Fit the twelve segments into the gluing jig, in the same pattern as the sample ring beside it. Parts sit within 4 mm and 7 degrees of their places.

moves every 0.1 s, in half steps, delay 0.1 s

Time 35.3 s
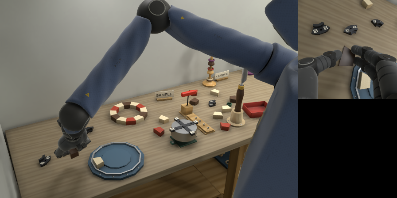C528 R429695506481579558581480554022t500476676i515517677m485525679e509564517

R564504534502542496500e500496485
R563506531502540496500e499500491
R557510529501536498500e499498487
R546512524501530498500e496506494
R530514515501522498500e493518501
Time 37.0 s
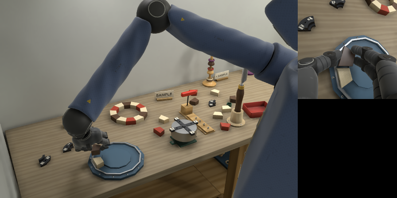C528 R447701515507580560596478518022t500476676i515517676m485525679e509565515

R501514498
R503516497
R504516495
R504514495
R503512497
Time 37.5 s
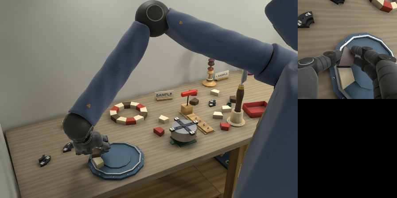C528 R447705514507580560596478518022t500476676i515517676m485525679e508568514

R503512499
R503510499
R503506499
hold
hold
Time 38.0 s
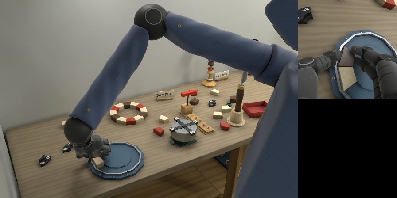C528 R447708514507579560596478518023t500476676i515517676m485525679e507570514

Rt500503499m500494498
R501498498t500501500m500499500
R501496498t500498500i500502500m500502500
R503492499t500497500i500503500m500503500
R503484499t500496500i500505500m500504500
R502472501t500492500i500510501m500506500
R502454501t500494500i500510501m500505499
R503440499i500509501m500503499
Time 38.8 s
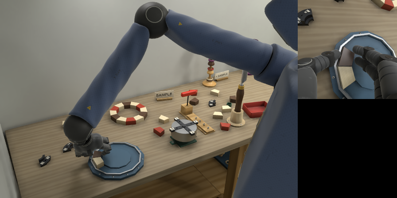C528 R447705514506580560596478518032t500471676i515522677m485530679e508568514

R502438496m500500499e516460494
R503446499e517458481
R502468501e510474482
hold
hold
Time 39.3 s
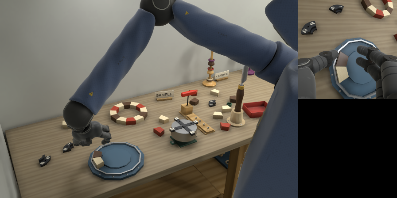C528 R447692514506580560596478518041t500467676i515531678m485532678e512557512

R501498498
B500500499
B497505492
B493514478
B490525462
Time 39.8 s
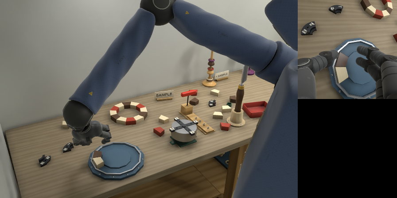C528 R448692515507580560596478517041t500467676i515531678m485532678e513557512

B487534449
B484540438
B482544431
B482547428
B482547430
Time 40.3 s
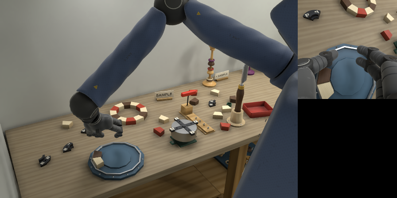C528 R462692528519580558598478498041t500467676i515531678m485532678e525557513

B483543435
B485537443
B488529455
B491520469
B496510485
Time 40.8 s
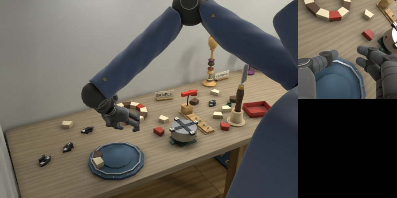C528 R481692540532580552594478475041t500467676i515531678m485532678e540557511

hold
hold
hold
hold
R510480498t500497500i500503500m500503500
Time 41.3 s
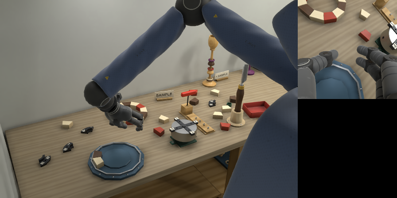C528 R482692541532580551594478474041t500467676i515531678m485532678e540557511

R519466502500498500500t500494500i500507500m500506500
R539460510499498502500
R563460516499496502500t500496500e548442514
R585466521499496502500e557428509
R599470523499496502500e568436525
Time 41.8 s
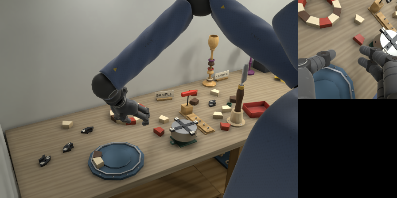C528 R492684544530580552595479477053t500461676i515537678m485537678e551543513

R603478525499496502500e577452544
R604484527e578464551
R604490527497498501500e577470548
R604490525497496501500
R603494523500496500500
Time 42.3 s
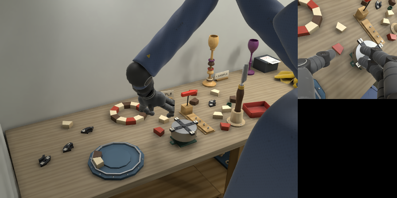C528 R517680550527581553596481480054t500461676i515538678m485538678e568533523

R603494525500496500500
R598496525500496500500e584492553
R595498523499496502500e585500556
R596502524e583498549
R601502524500496500500e585496541
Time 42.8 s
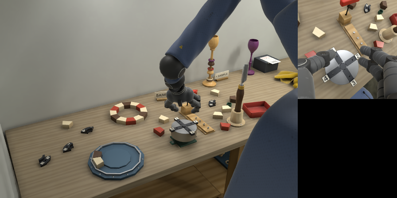C528 R544680557523582553597483485054t500461676i515538678m485538678e592528536

R602506522500494500500e588498538
R601510524500496500500e590502539
R599518523499496502500e589512541
R597526522499496502500e588518542
R593538522499496502500e581530545
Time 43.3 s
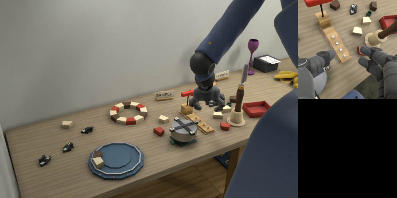C528 R571683564519582554598484489054t500461676i515538678m485538678e616528545

R585548521500496500500e572544550
R566558513500496500500e559566560
R544560508e550586567
R523552503500498500500e539586560
R509538499e524564541
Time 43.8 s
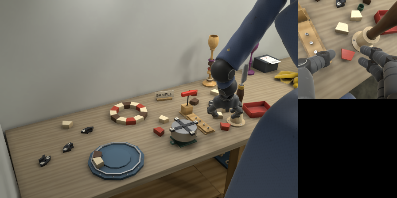C528 R592699569516583554599486493054t500461676i515538678m485538678e635545562

R503518497e510534522
R500504496e505514509
Re507504505
hold
hold
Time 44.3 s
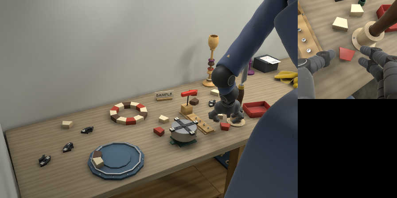C528 R593703569516583554599486493054t500461676i515538678m485538678e635549564

R499498502500498500500
R500500504
R502502505
R502504505500498500500
R500510504
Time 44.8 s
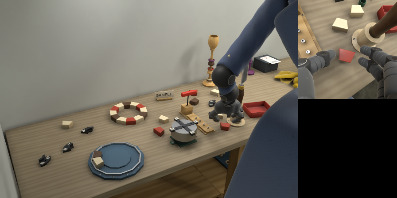C528 R593703571515583554599486494054t500461676i515538678m485538678e637550565

R501516503t500502500i500498500m500498500
R500522500i500499500
R500526500t500501500
R498524499t500509500i500491500m500491500
R499520497t500501500i500499500m500499500
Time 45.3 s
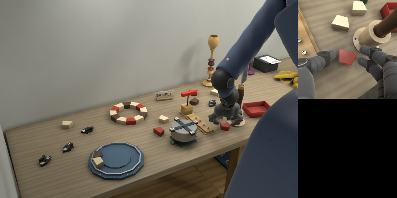C528 R594709572515583554599486495051t500463676i515537678m485536678e636556568

R500508496t500504499i500497500m500497499
R502500496t500504500i500496500m500495500
Rt500504500i500496500m500495500
Rt500504500i500496500
Rt500499500i500496500m500501500
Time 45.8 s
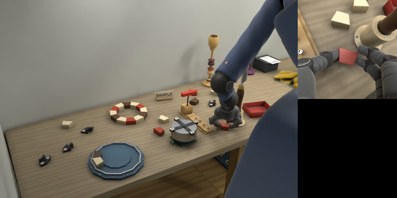C528 R594712572515583554599486495038t500469676i515530678m485530678e635557568

Rt500501500i500500501m500499500
Rt500503499i500499500m500496499
Rm500496499
R499490497t500504499i500499499e507494499
R499474497500498500500e517480492
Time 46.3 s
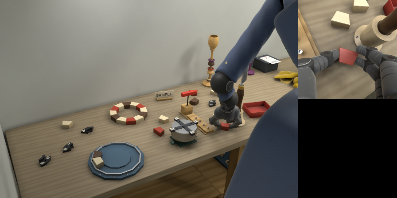C528 R594712572515583554599486495036t500470676i515528678m485529678e635557568

R493454497500496500500i500499500
R484434497500494500500m500496499
R468424499500490500500
R441426501501488498500
R419434502501486498500i500499500m500495499e479458473
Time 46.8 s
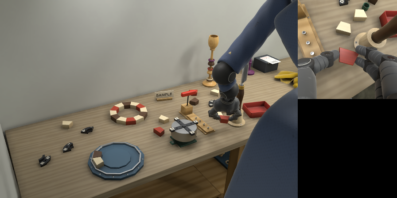C528 R589697572511583555599486501035t500471676i515527678m485529678e640545562

R401446503500486500500e463468475
R397458501500486500500t500504500e458480482
R395468501500486500500e449492487
R392474497500484500500t500504499i500499499m500495499e444498489
R392480493500484500500t500505499i500498500m500493499e441502490
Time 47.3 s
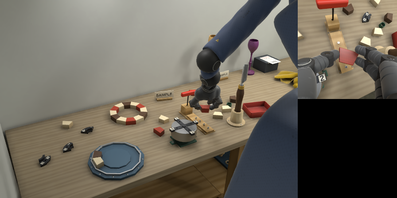C528 R565686574506583555598485512034t500471676i515526678m485529678e629538557

R392484488502486501500i500498499e439506491
R391488486502486501500t500505499e437508490
R392492482500484500500t500506498i500498499m500492498e434510487
R393494476500484500500e433510484
R394494472501484503500t500507498m500491498e434512482
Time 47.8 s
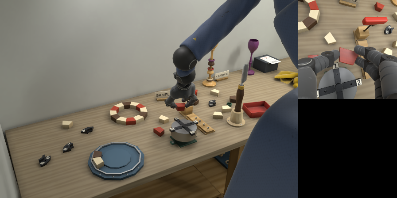C528 R532683571499583556595484527032t500472676i515524676m485529679e606539551

R395496466501484503500i500498500e432514482
R397498460500486500500e431516479
R400500455500486500500m500490497e430518476
R401500453500484500500e432518475
R403502447501484503500e433518473
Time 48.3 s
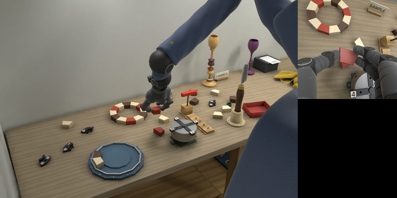C528 R504683561491583555590483539031t500472676i515522676m485529679e586542544

R406506445501486503500e432520471
R409510439500486500500e431522468
R408510436500484500500e432524466
R410516435500484500500e434528467
R415522435500484500500e434532467
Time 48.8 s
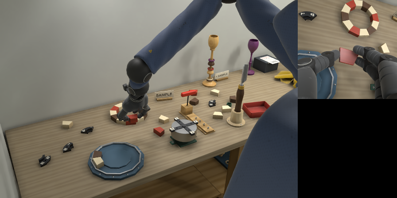C528 R481685548485583554585483550031t500472676i515522676m485529678e571545536

R417530434502484501500e434538467
R426538440501486503500e440552478
R441546449499488502500e456574507
R460548466499490502500e470570515
R481542483499492502500e481546509
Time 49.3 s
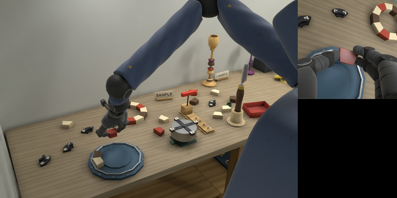C528 R459696531478583551577483561031t500472676i515522676m485529678e553561530

R494528493e491528507
R500510496502498501500e497516507
Re499512506
R501496498500498500500
R501498498
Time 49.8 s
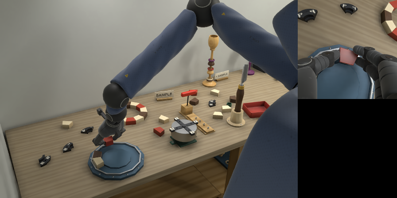C528 R457701530476583551576483563031t500472676i515522676m485529678e551564530

hold
R501500498
R502506501500502500500
R504512502500504500500
R503516499
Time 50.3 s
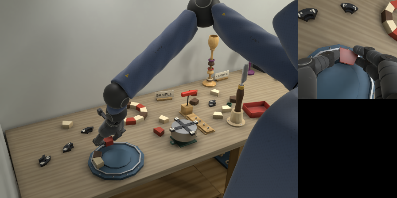C528 R458703530476583551576483563031t500472676i515522676m485529678e551565531

R501516498
R499516497
R499516497
R501516498
R501510498
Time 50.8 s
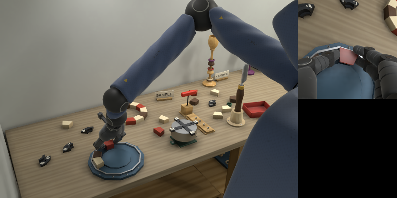C528 R458708531477583551576483562031t500472676i515522676m485529678e550569531

R501504498
R501500498
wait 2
R501498498t500504499m500494499
R501496498t500501500m500499500
R501494498t500499500i500501500m500501500
R500492500t500497500i500503500m500502500
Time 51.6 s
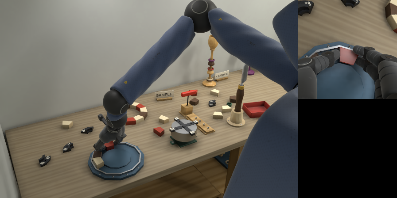C528 R458708531477583551576483562032t500472676i515522676m485530679e550569531

R501480498t500496500i500505500m500503500
R498468499t500493500i500509501m500506500
R488458508502492501500t500493500i500511501m500506499e514474502
R473454521502482501500t500498500i500505501m500500499e524472510
R454462537502474501500t500501500i500502501e530484522
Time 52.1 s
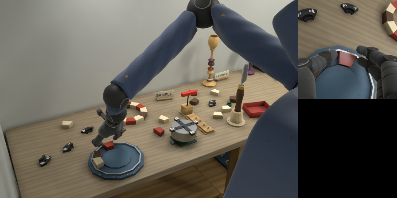C528 R455700533473582550572483567048t500464676i515532677m485536678e553563532

R439476552501468503500i500500501m500497500e530502530
R430488557501464503500e529512534
R428490561501464503500e524518534
R429492559501464503500e521524533
R427494558500462504500e520532535
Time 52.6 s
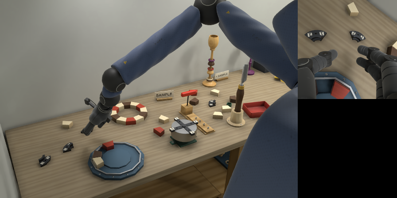C528 R437697548459582540549482585044t500466676i515532678m485533678e559565538

R427496558500462504500e524558550
R428498561500462504500e519566547
R428502561500464504500
R426502560502464505500
R425504557502464505500
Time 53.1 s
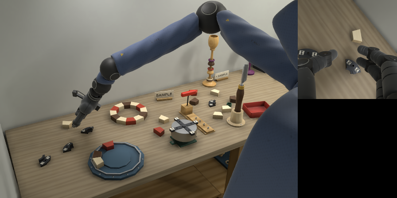C528 R417697565446581525518482597044t500466676i515532678m485533678e561577546

R428508556500464504500
R439514552500468504500
R449518543500472504500
R467520525500480504500
R482518512500486504500
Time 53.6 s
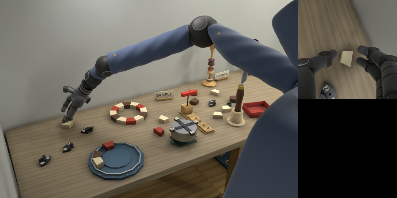C528 R402701577440579509492482598044t500466676i515532678m485533678e555590545

R492512503
hold
R502500496
hold
R501500498
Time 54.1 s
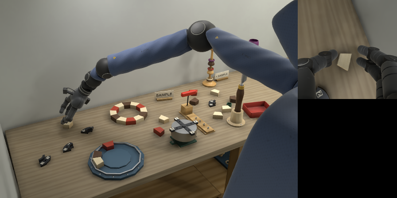C528 R401703578439579508490482598044t500466676i515532678m485533678e554593545

R503512497501498498500
R506524496501496498500
R504530495t500503499i500497499m500498499
R501526498t500503500i500496500m500497500
R501518498t500511500i500489500m500489500
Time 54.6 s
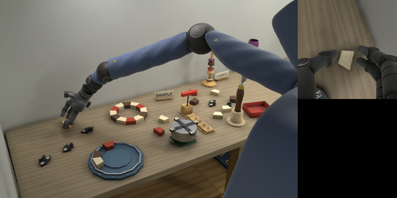C528 R402709578439579507488482598041t500468676i515530678m485532677e554596545

R502510496502500501500t500501500i500499500m500499500
R502504496t500505499i500496499m500496499
Rt500504500i500496500m500495500
Rt500504500i500496500m500496500
Rt500503501i500496501m500497501
